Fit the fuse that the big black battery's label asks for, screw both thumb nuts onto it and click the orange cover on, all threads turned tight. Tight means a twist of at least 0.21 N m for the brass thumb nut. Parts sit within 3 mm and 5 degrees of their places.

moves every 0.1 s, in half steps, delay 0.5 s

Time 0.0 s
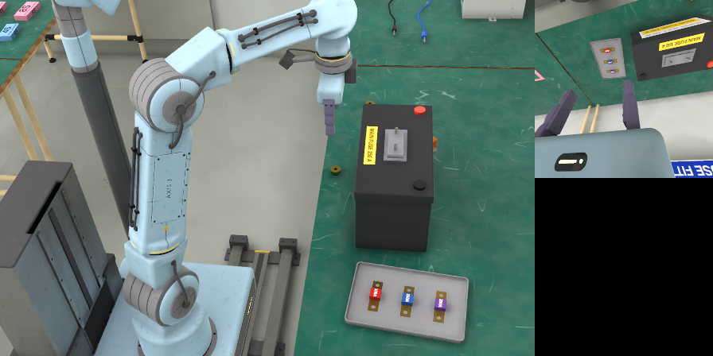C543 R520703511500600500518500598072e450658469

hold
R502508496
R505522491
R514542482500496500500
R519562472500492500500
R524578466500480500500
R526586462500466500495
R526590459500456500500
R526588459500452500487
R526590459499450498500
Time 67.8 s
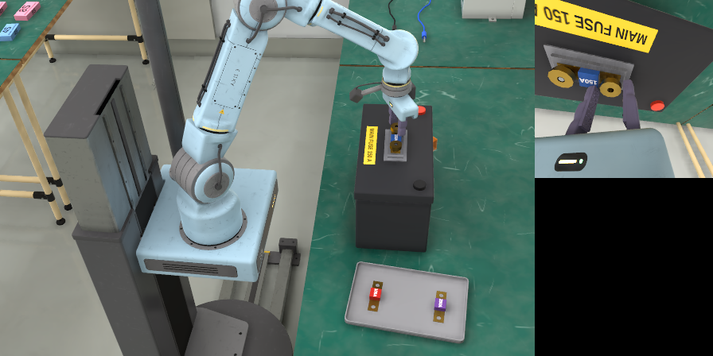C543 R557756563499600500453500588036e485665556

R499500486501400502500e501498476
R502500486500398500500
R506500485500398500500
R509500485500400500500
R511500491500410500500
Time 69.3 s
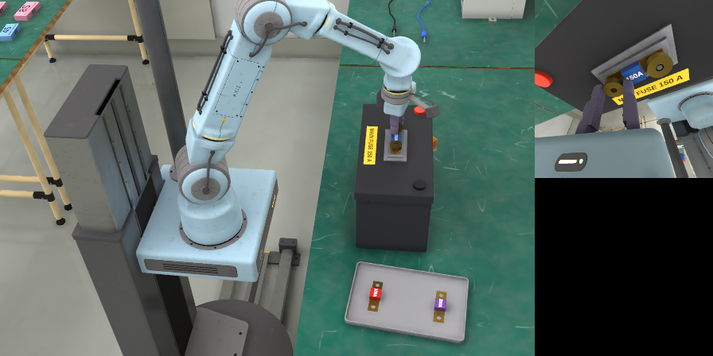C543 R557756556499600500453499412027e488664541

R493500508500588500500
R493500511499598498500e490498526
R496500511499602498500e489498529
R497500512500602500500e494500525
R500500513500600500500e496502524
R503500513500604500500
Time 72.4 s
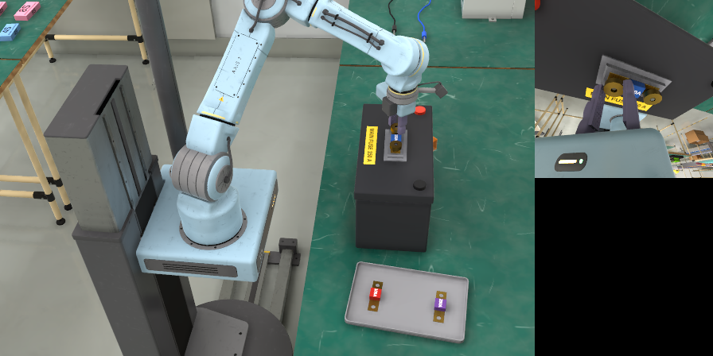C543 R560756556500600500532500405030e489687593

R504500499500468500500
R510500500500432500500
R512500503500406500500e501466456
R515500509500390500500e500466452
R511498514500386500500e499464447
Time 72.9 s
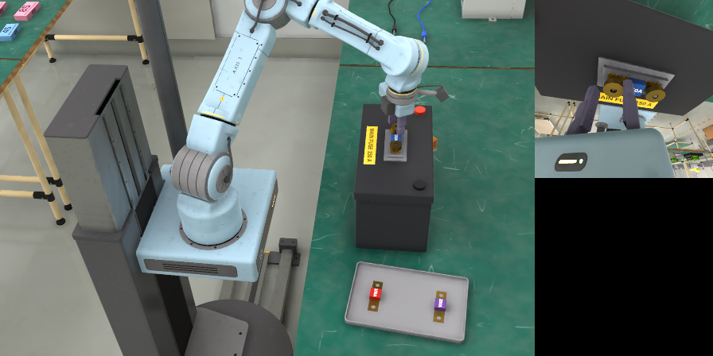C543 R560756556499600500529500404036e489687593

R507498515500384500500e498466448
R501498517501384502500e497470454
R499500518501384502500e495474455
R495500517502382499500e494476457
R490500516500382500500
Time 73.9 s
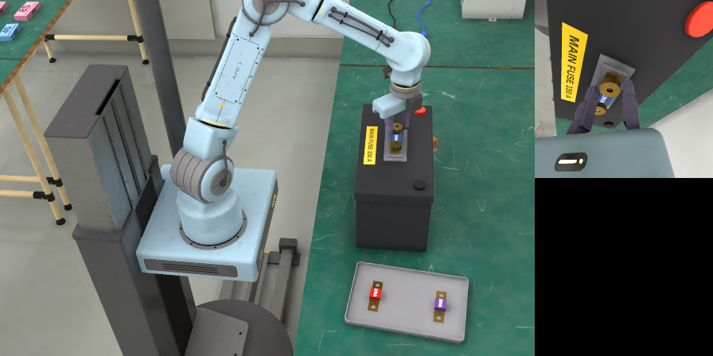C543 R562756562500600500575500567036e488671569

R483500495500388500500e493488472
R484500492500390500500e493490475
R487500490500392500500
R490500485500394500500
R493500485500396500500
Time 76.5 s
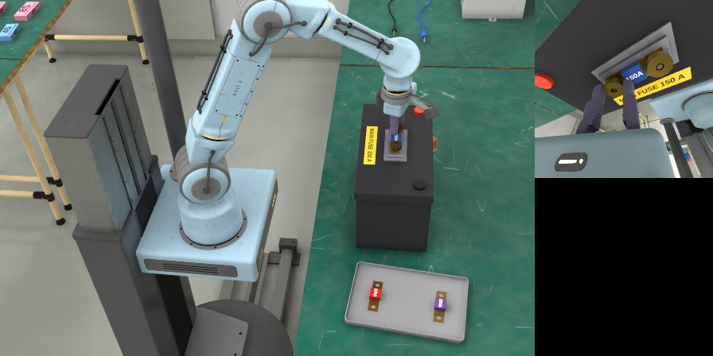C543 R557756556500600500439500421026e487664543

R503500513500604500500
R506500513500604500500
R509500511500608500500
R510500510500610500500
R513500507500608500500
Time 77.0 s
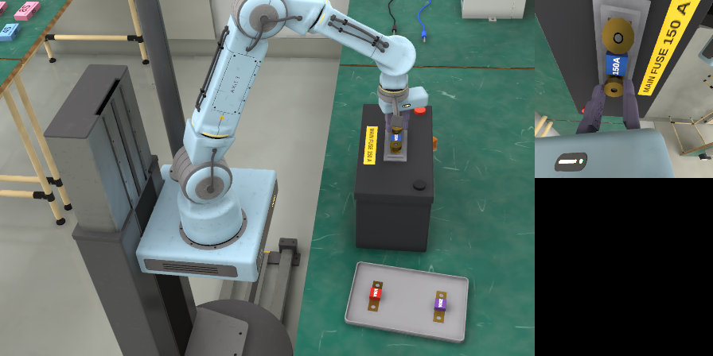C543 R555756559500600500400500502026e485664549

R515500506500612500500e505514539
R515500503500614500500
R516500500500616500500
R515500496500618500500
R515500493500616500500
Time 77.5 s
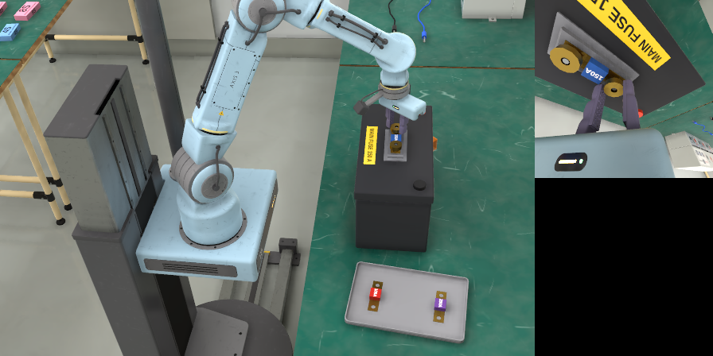C543 R557756562500600500449500586026e486665556

R513502490498616501500e507520545
R510502487498618501500e506524549
R507502487500618500500e504524548
R503502485499620498500e503526549
R500502484497618500500e504530550
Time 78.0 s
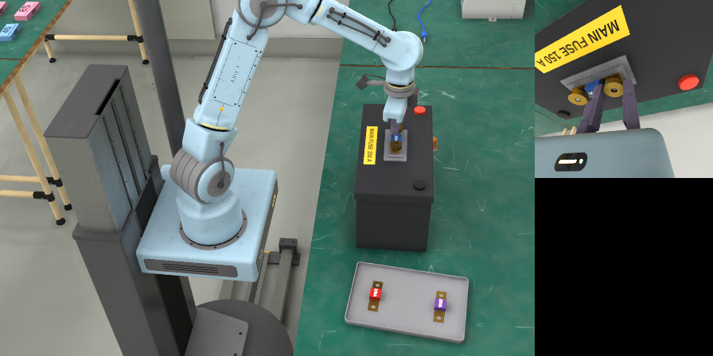C543 R560756562500600500553500585026e487669566

R497502487498616501500e505534552
R494502487500618500500e503538556
R491502489500616500500
R491502492500600500500
R492502493500578500510
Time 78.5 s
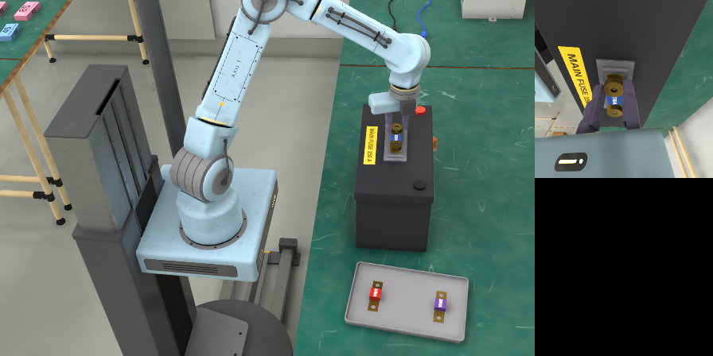C543 R562756559500600500599500489026e488676579

R495502497498546501500
R497502500498516501500
hold
hold
hold
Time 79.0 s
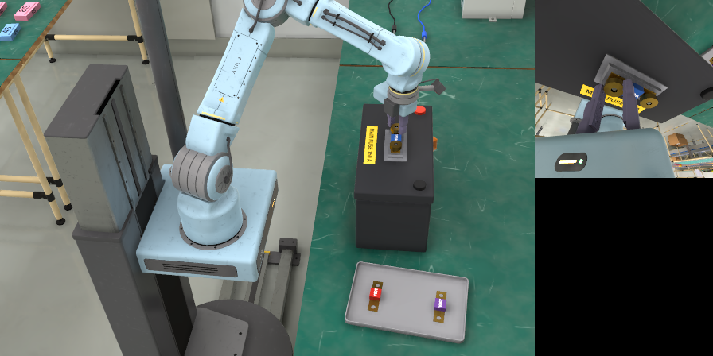C543 R560756556500600500542500409027e489686592

R504500499500468500500
R510500500500432500500
R514500502500406500500
R515500509500390500500
R511500514503384500500
R507500515501382502500e500470452
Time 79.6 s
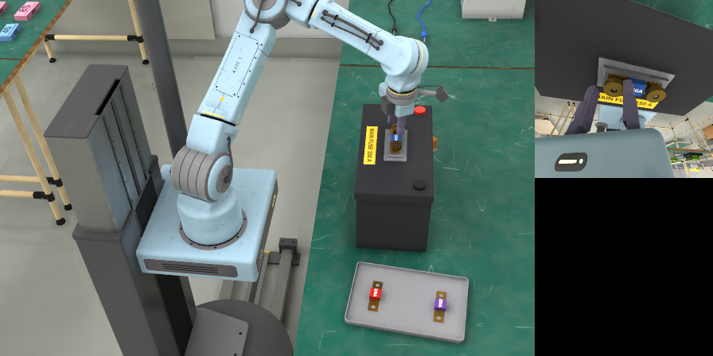C543 R560756556499600499532500405036e489686592

R502498516500380500500e497474457
R499498518500384500500e495474458
R495498517500384500500e494476457
R491500515500384500500e493478459
R487500513501384502500e493480459
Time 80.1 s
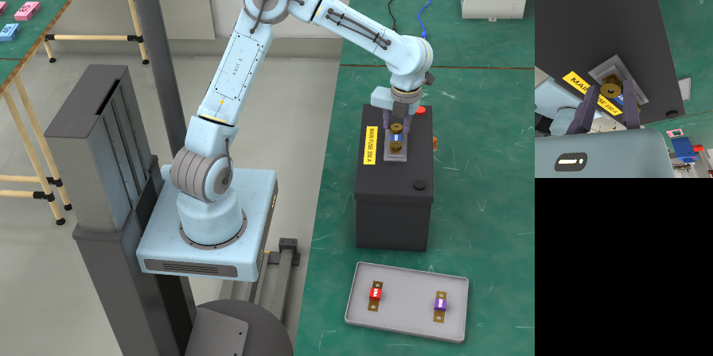C543 R563757558499600500596501473036e489676578

R485500510501384502500e492480461
R484500505500384500500e490482462
R482500504500382500500e490484462
R482500499500384500500e492486463
R483498495500388500500e491486466
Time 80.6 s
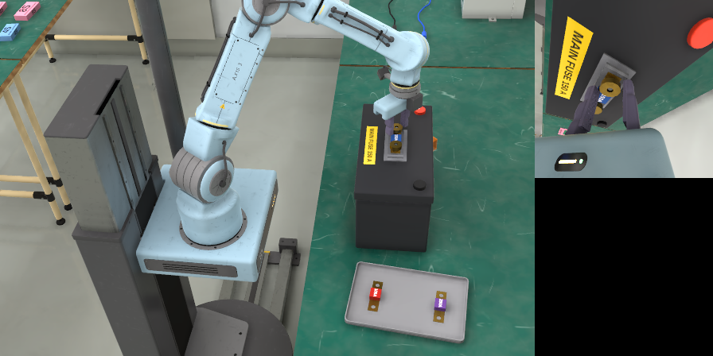C543 R562757562500600499566501575036e488670566

R485498491500392500500e494488469
R489500489500394500500e495490471
R492500486500392500500e496492470
R493500485501394502500e499494473
R496500485501400502500
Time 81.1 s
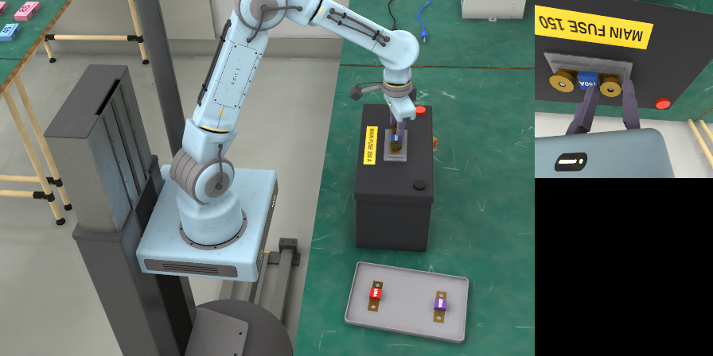C543 R557757563500600499462500593036e485666556

R499500486500400500500
R502500483500398500500
R506500485500400500500
R509500488500398500500
R509500493500408500500
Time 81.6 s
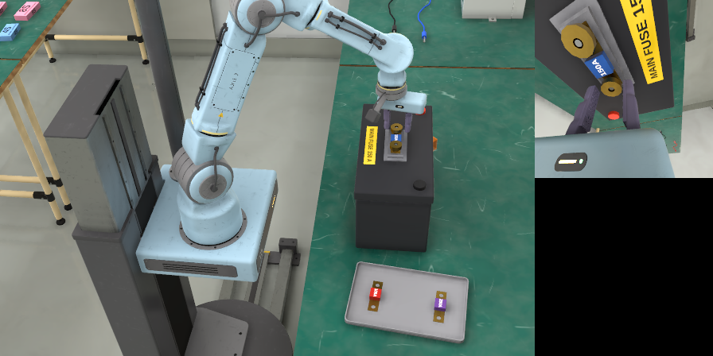C543 R554756560499600500402499518036e485664549

R513500497501420502464
R510500500501452502500
R503500500500482500500
hold
R500500500500500500500
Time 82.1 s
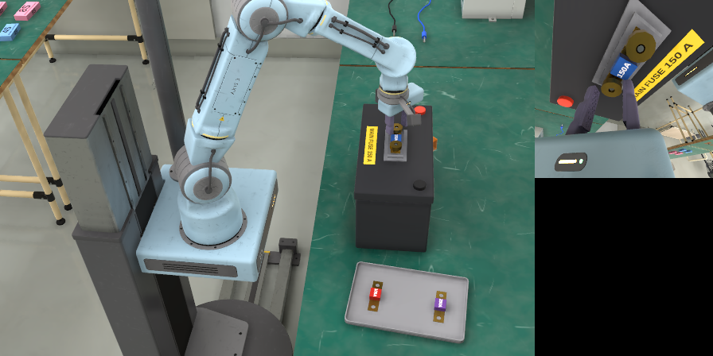C543 R555756556500600499429499429036e487664542

hold
R499500498
hold
hold
R497500502500532500500
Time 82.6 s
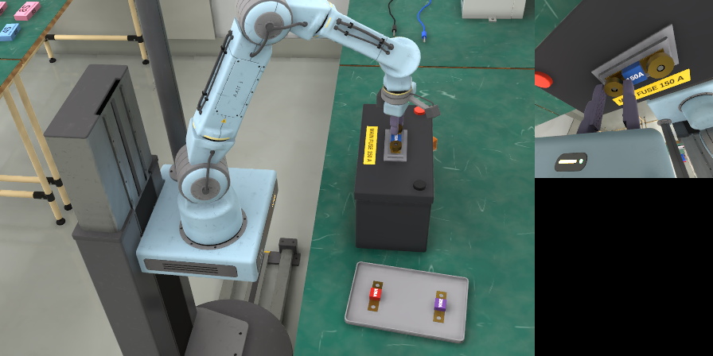C543 R557756556500600499453499412025e488664541

R494500505500566500500
R493500508500588500500e490498523
R495500509500600500500e490500526
R496500511500600500500e491500525
R499500511500602500500
R500500513500604500500
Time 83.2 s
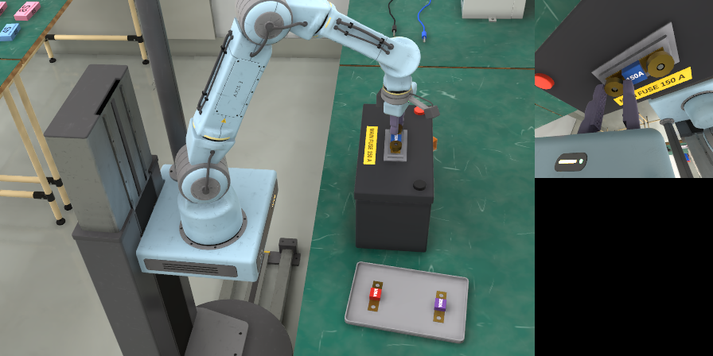C543 R557756556500600499440499420025e488664542

R503500513499606498500
R504500512499606498500
R509500511500608500500
R510500510500608500500
R512500509499610498500e501510537
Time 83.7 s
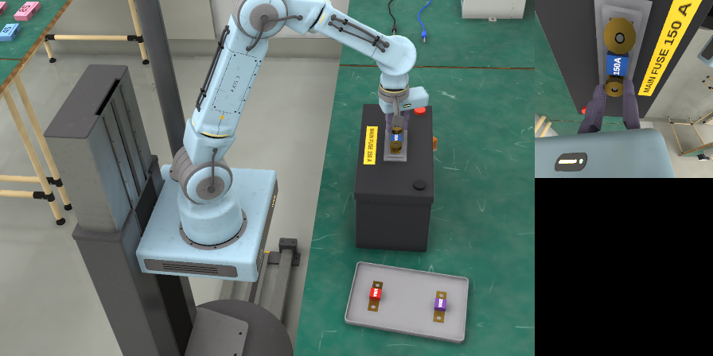C543 R555756559499600500400499501025e486664549

R514500504499610498500e503512539
R515500503499614498500e504512538
R516500500500618500500e506514536
R515500496500618500500e505516539
R513500494499620498500
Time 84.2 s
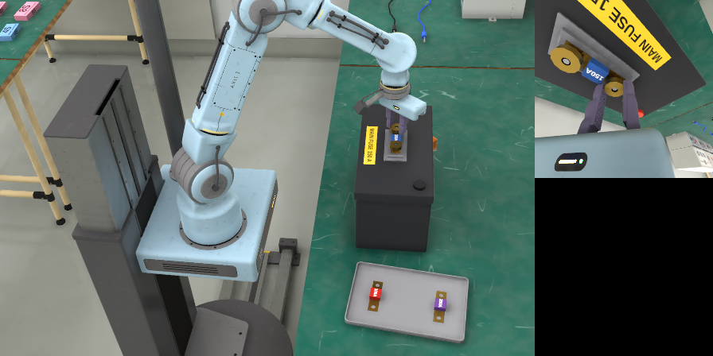C543 R557756562499600500449500586025e486666556

R511502491497616500500
R510502490498618501500
R507502487500618500500
R504502486500620500500e504528550
R502502486500618500500e503532556
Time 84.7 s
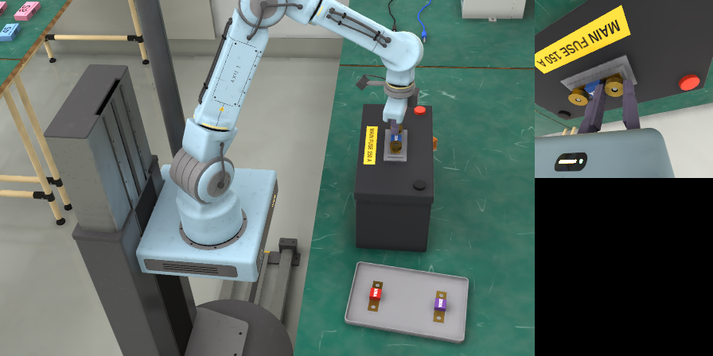C543 R560756562499600500553500585025e487670566

R497502487498618501500
R494502487498618501500
R491502489498616501500
R491502492498602501500
R492502493498580501511
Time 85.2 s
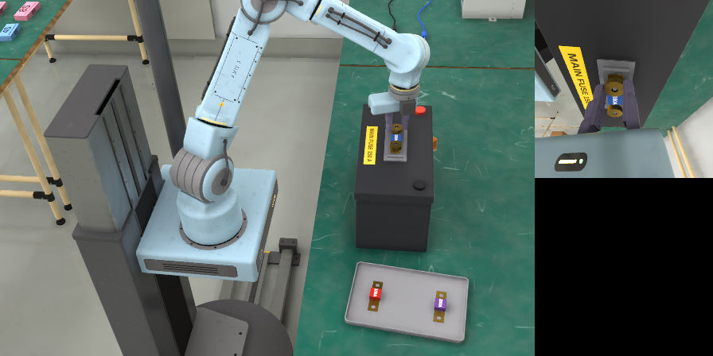C543 R562757559500600500599501489025e488676579

R495502497499546498500
R497502500499516498500
hold
hold
hold
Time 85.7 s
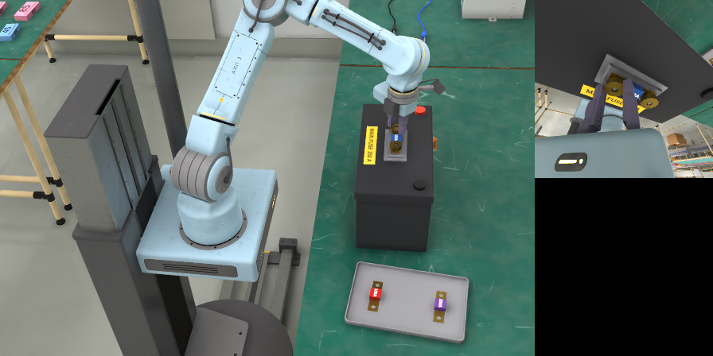C543 R560756556499600500542500409025e489686592

R504502499501468502500
R509502498501436502500
R514502502500410500500
R513502507500398500500e503468455
R511502511500390500500e501468453
R508500514500388500500e498470453
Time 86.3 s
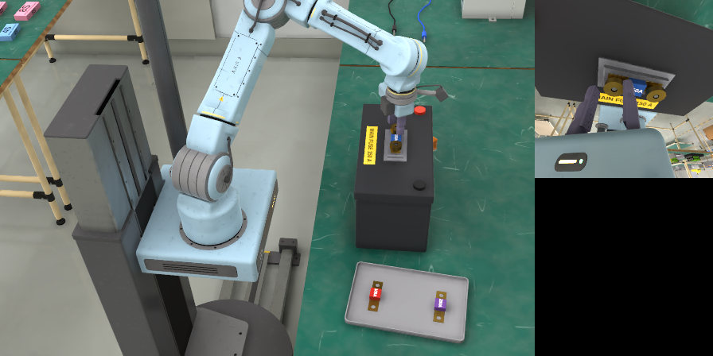C543 R560756556500600499531499405036e489686592

R502498516500388500500
R501498517500390500500
R498498517500392500500
R494498515500390500500
R489500511500392500500
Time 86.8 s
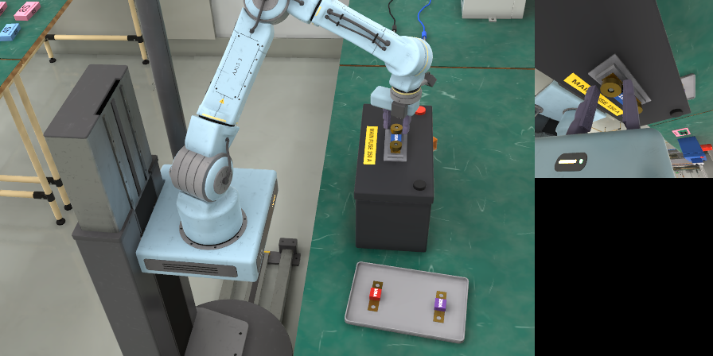C543 R563757558500600500594500466036e489677579

R487500510501390502500
R486500508500390500500e494486469
R487500506500390500500e492486471
R483500501500392500500e492486468
R485500497500392500500
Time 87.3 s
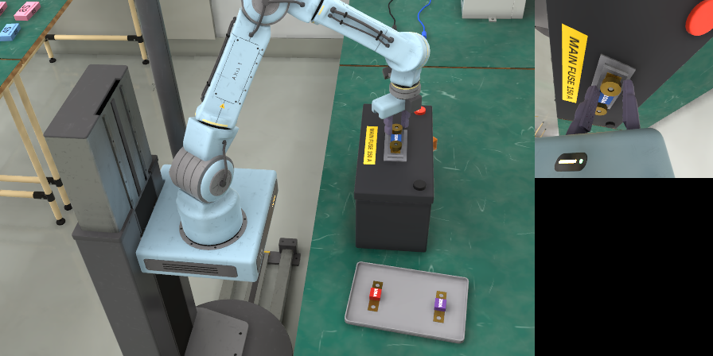C543 R562757562500600500577500564036e488670567

R483500495500390500500
R487498493500390500500
R490498490500394500500
R490500487500396500500
R493500485500394500500
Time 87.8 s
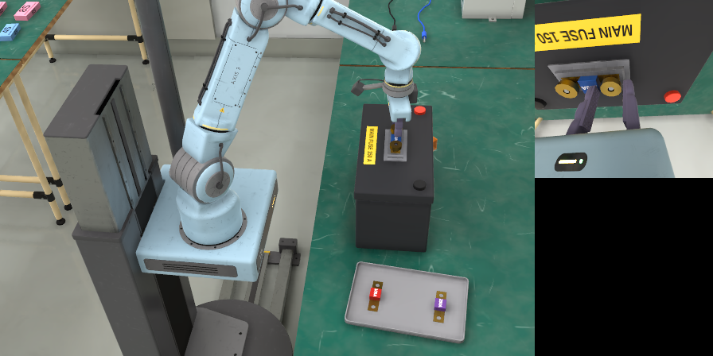C543 R558757563500600500483500599036e486666558

R498500484500396500500
R503500488500406500500e503498485
R507500492500426500464
R506500495500454500500
hold
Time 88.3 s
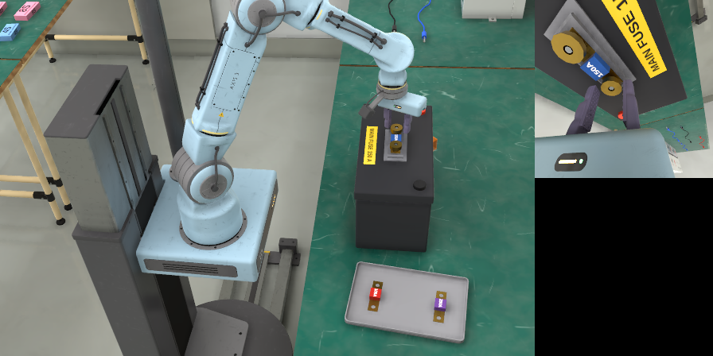C543 R555756561500600500407500537036e485664549

R502500499500498500500
hold
hold
R500500500
hold
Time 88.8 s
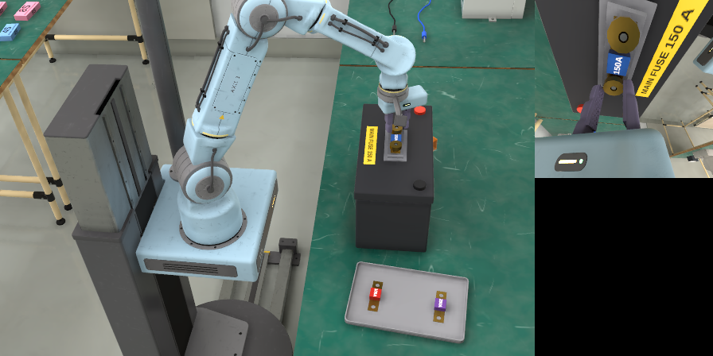C543 R555756558500600500404500471026e486664546

hold
R500500503500530500500
R501500507500564500500
R500500510500586500500
R503500510500598500500
R506500511500606500500
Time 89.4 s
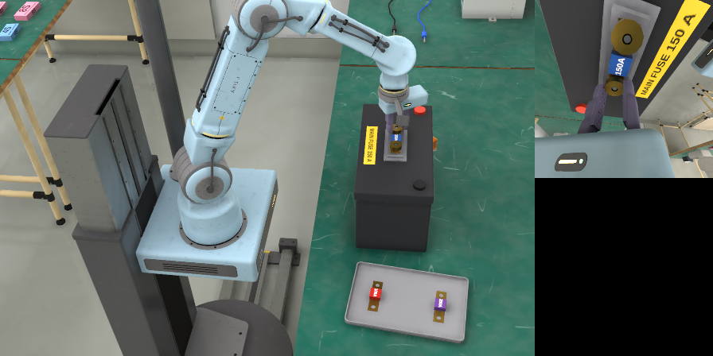C543 R555756558500600500404500471025e486664546

R507500509500606500500e500506533
R509500508500608500500
R511500507500610500500
R512500506500612500500
R512500503500614500500
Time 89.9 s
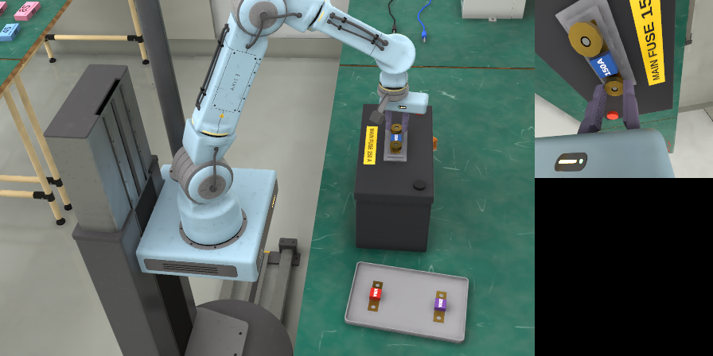C543 R556756561499600500413500549025e486664551

R513500500500612500500e504514538
R513502497500612500500e505516542
R512502496500610500500
R511502491498612501500
R510502490498612501500
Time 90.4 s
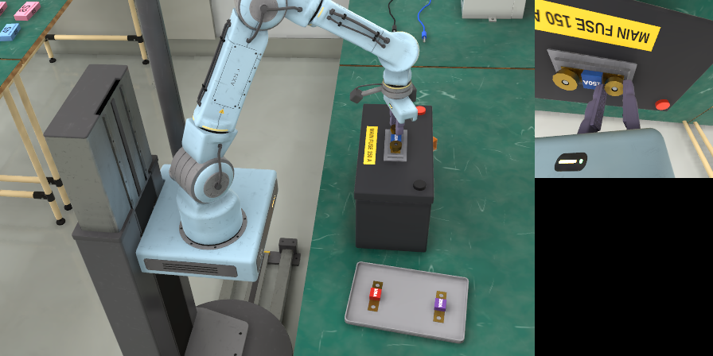C543 R558757562499600500498500600025e486667559

R507502489498610501500
R504502489499602498500e502522544
R503502490499588498500e501522543
R501502492500568500500
R501502494500550500500
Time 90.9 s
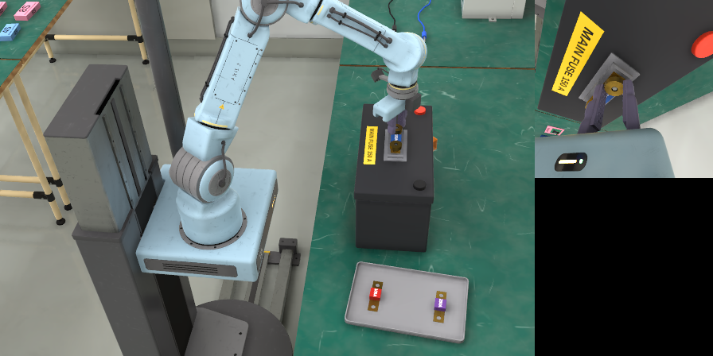C543 R561757561499600500586500550025e488671569

R499500496500538500500
R499500496500534500500
R499500496500536500500
R499500496500538500500
R499500496498536501500
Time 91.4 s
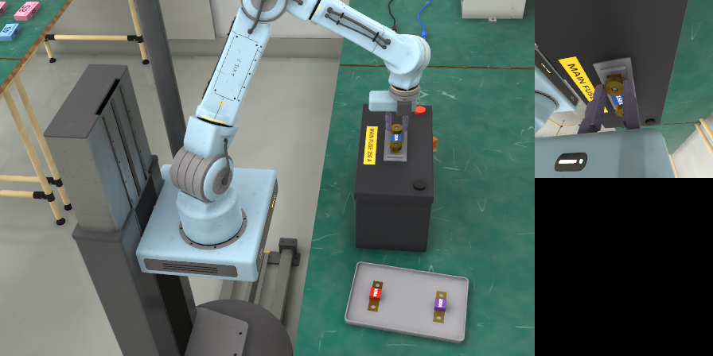C543 R562757558500600500598500478025e488676578

R499500496498536501500
R498500497500536500500
R498500497500536500500
R498500497500536500500
R498500497500536500500
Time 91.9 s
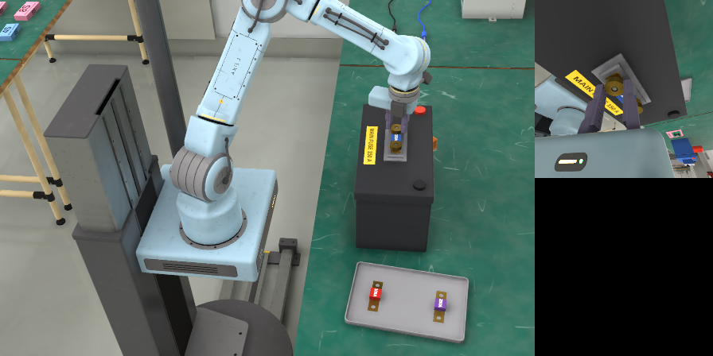C543 R561757557500600500584500446025e488678583

R500500500500490500500
hold
hold
hold
hold
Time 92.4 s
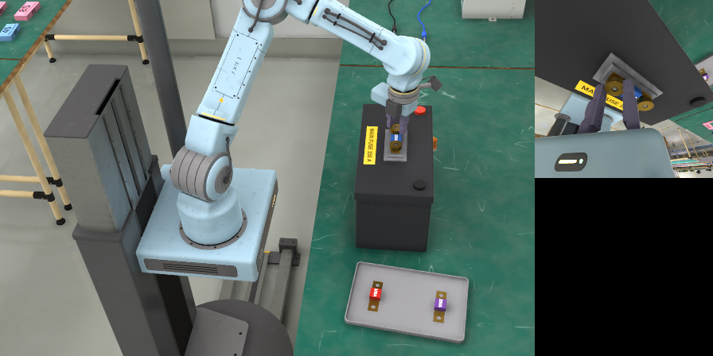C543 R561756557500600500562500422025e488681587

R500500500500498500514
hold
hold
hold
hold
hold
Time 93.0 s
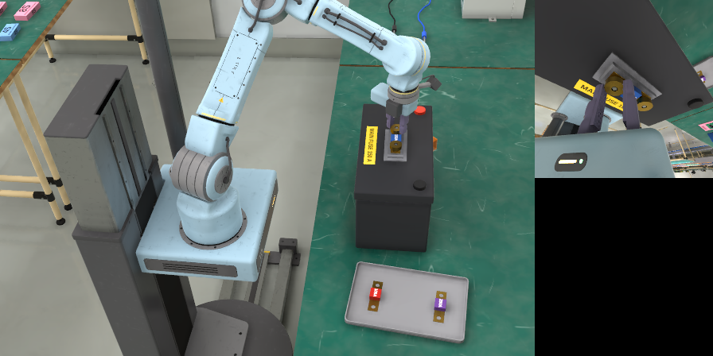C543 R561756557500600500570500428025e488680585

R502498499
R503492498
R505480496
R503472500
R508470519
R517474545
